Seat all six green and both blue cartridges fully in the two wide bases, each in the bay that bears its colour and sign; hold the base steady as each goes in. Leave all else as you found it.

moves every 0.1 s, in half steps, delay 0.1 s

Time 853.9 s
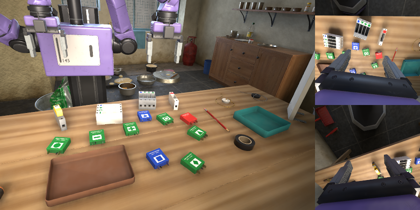C529 R405550417500600500597500524094e322499426 L509547414500600500597500524094e451483474

hold
R500494500 L500494500
R500480500e500482500 L500480500e500482500
R500462500e500464500 L500462500e500464500
R500448500e500448500 L500448500e500448500
R499450502e501446498 L499448502e500444500
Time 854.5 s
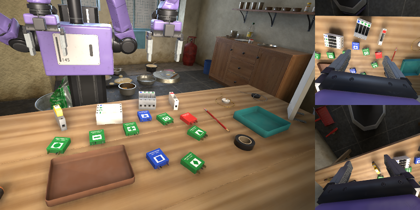C529 R405547417500600500597500524094e322495426 L509543414500600500597500524094e452479474

R499462502e501458498 L500462500e500456500
L500478500e500474500
hold
L500498500
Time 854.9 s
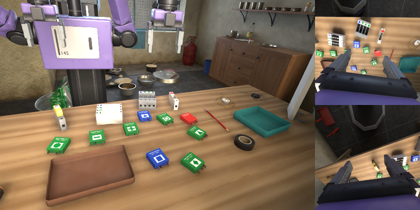C529 R405541417500600500597500524094e322490426 L509538414500600500597500524094e452474474

hold
R500498500
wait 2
R506500500502504501500
R518500502504510501500 L503500499
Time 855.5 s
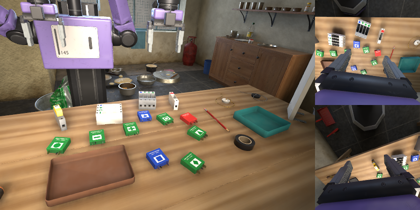C529 R405541417500600500597500524094e322490426 L509537414500600500597500524094e452474474

R549500504512530502500 L515506488499490496500e507502492
R587500506521550501500 L535514472496478488464e517506482
R630502509532574498500 L576540439488458473500e528516461
R661512511540592495500 L613566405478440459500e538530437
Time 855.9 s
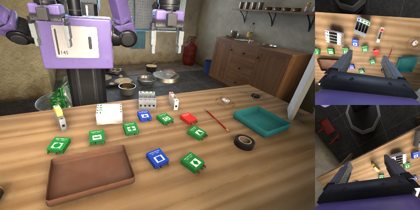C529 R416541418500600509600500502094e333489423 L514539410506600498594495533058e454475472

R680536513544604490500 L632594380463434454500e544542422
R688564514544610483500 L633610364449436453500e539552416
R690592514543612474500 L609620362436450463500e531556422
R692608515539614467500 L581620367429462472500e528558429
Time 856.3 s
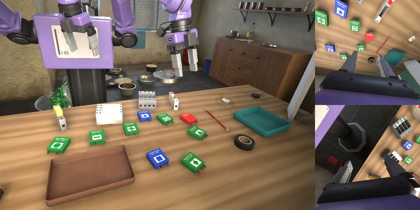C529 R445548421517595527585500447094e352497416 L534555391532593484575486565058e461482459

R690618514533614460500 L550620399441476482500
R687620516528612457500 L526620435457486490500
R672618517521604457500e577542499 L512614470
R650610518514590458500e586514521 L504606489
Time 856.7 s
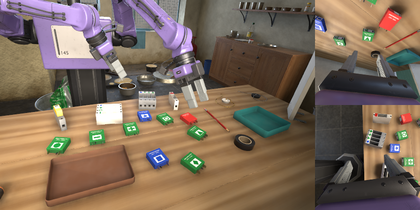C529 R474568423550584521539500408094e363509411 L541574377541584464567499575058e466490451

R609588514509566467500e578494531 L501580498
R569560509503542478500 L498554499
R535532503 L498526499
R513514500500510494500
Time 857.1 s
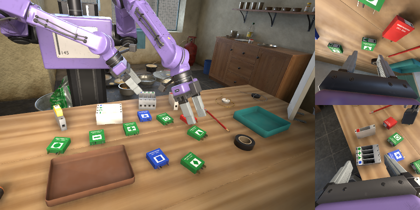C529 R489579425565575507510500401094e374508416 L541585377542583463566500575058e468493448

hold
hold
hold
hold
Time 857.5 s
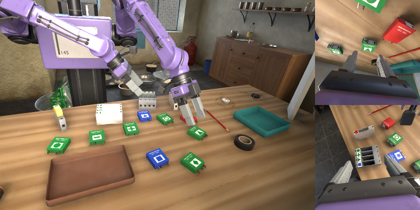C529 R489580425566575506508500400094e375508417 L541585377542583463566500575058e468494448

R499512502 L499512502
R497524501501498498500 L499524502
R497542501 L499542504500502500500
R499552502 L499552502
R499552502 L497552501
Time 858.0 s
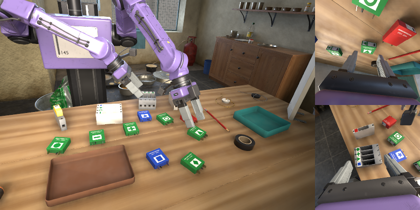C529 R489584425567574506509500400094e376510416 L541589377542583463567500574058e470495446

R499546502 L500544500
R500528500 L497528501
R498516499498500499484 L500514500499500502472
hold
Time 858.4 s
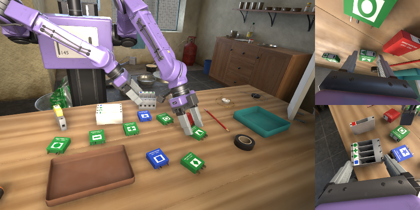C529 R489591425567574507509500400094e377512416 L540596377542583462567500574058e472498445

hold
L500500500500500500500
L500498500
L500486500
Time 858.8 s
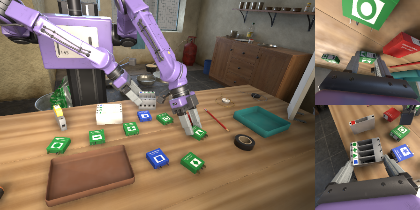C529 R489591425567574506509500400089e377512416 L540596378541583462567501574044e472498445

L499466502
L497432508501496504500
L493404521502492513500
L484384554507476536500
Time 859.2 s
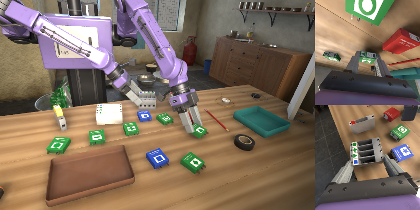C529 R489591425567574506509500400089e377512416 L540591378541583463567501575045e470494448

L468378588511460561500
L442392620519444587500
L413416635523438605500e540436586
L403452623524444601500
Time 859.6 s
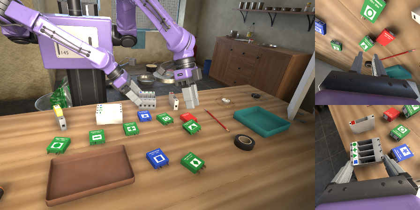C529 R489591425567574506509500400089e377512416 L535573391519594473546516587030e472482460

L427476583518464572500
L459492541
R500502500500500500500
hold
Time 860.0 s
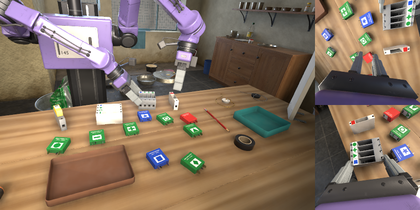C529 R489591425567574506509500400089e377512416 L524568404487597481521521596030e476478466

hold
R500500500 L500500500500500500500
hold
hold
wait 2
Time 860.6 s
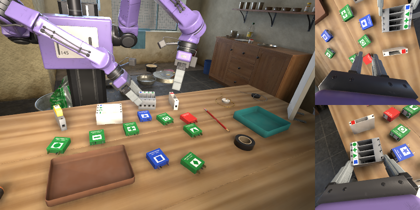C529 R489591425567574506509500400089e377512416 L523568404486597482521521596030e476478466

L503500499501502498500
L509500492499512491500
L521502482498526482528
L539514460495550465500
L556532437492570451500
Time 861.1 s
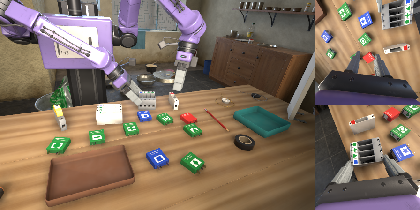C529 R489591425567574506509500400089e377512416 L526569402491598482533519592058e476479465

L561560413487588439500
L560582398483594437500
L547586406483582444500
L532574424485564457500
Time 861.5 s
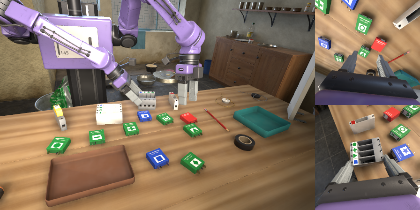C529 R489591425567574506509500400089e377512416 L536579388513596475576507565058e479486457

L518548453490538473500
hold
L503508491496508494500
hold
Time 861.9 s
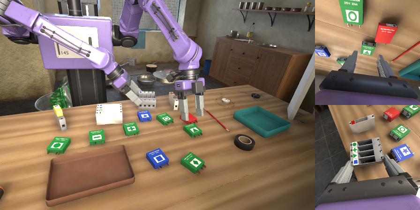C529 R489591425567574506509500400089e377512416 L538585382519593469586500551058e482490454

hold
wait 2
L497512501
L497524501
L497542501
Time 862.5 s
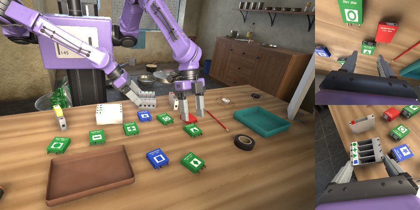C529 R489591425567574506509500400089e377512416 L538586382519593468586500551058e482490454

L499552502
L499554502
L499546502
L497530501
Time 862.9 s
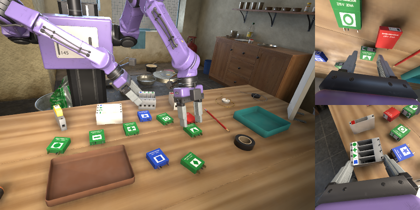C529 R489591425567574506509500400089e377512416 L538594382519593468586500551058e485493452

L498514499500500500472
hold
hold
hold
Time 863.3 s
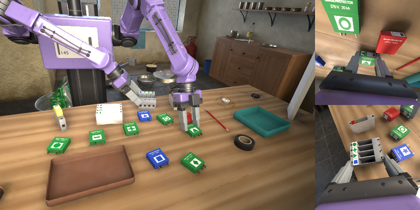C529 R489591425567574506509500400089e377512416 L538597382519593468586500551044e485494451

hold
Re492520487
Re483542475
Re478566465
R500500500e474578464
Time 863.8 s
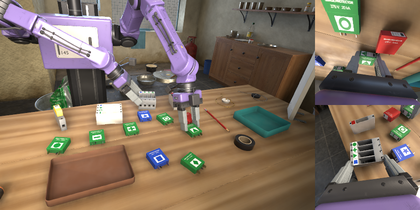C529 R489591425567574506509500400089e375517413 L538597382519593468586500551044e485494451

Re473582468
Re474588472
Re478592478
R500500500500504500500e482570485 L500486500
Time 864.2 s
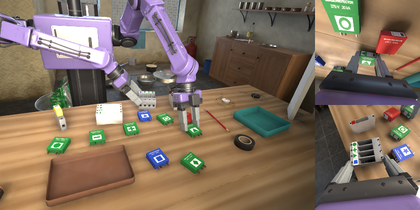C529 R489591426567574506509500400089e372530408 L538597382519593468586500551044e485494451

R500500500501510498500e494538494 L499466502
R501500504500524500500 L496430511507498504500
R501500509500536500500 L488398528516494510500e459460522
R501500515500546500500 L465378564538482526500e453458526
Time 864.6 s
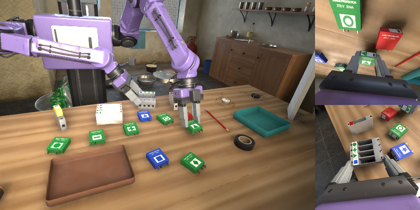C529 R489591426567574500499500400089e372534408 L537588383517594470586500551044e482491453

R501500515500552500500 L439370604562472542500
R501500515500554500500 L408390638583462560500
R504500514500554500500 L387420656595456575500
R504500512500546500500 L372462657597454586500
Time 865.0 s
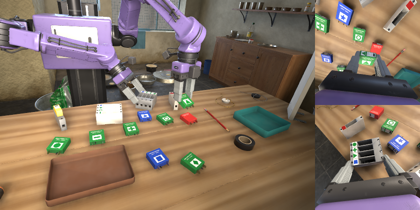C529 R489591428564574481471500404089e377531411 L524571401492600506575502566044e479486458

R505500510500534500500 L363494646594454596500
R502500505500520500500 L365514623588456602500
R501500503 L371524599577458603500
L398524571559464586500e598564498
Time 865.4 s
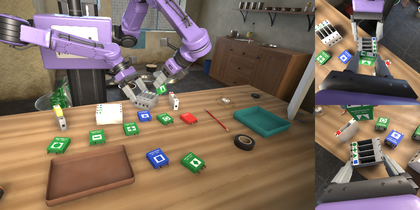C529 R489591429561574471457500410089e381529413 L503571421440570539555501584044e493491459

L430520544540474562500e572552499
L460512524523484538500e543536498
hold
hold
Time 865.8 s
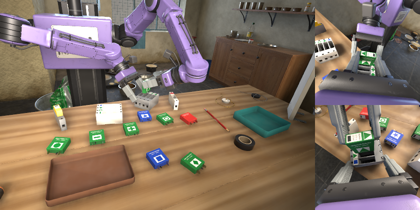C529 R490591429561574471456500410089e382529413 L494574427419543540544500590044e502498459

hold
hold
L500508500499500502500
L500516500
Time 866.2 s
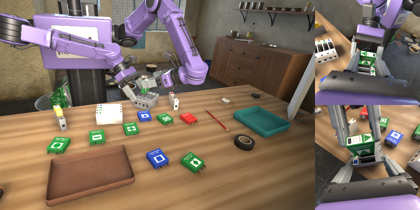C529 R490591429561574471457500410089e381529413 L494574427418542540544500590044e503498459

L501524498501500503500
L501528498
L500532500
L500532500
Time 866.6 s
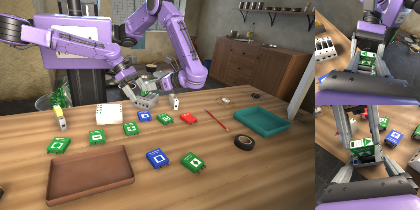C529 R490591429561574471456500410089e381529413 L494578427418540540544500590044e504501457

L500524500
hold
hold
hold
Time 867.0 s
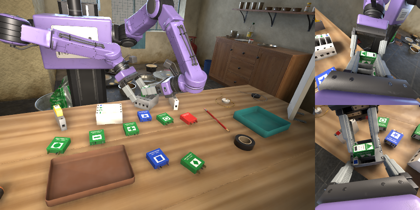C529 R490591429561574471456500410089e381529413 L494582427418540540544500590044e504503456

hold
L499508502
L499516502500500500510
L499516502500500500509
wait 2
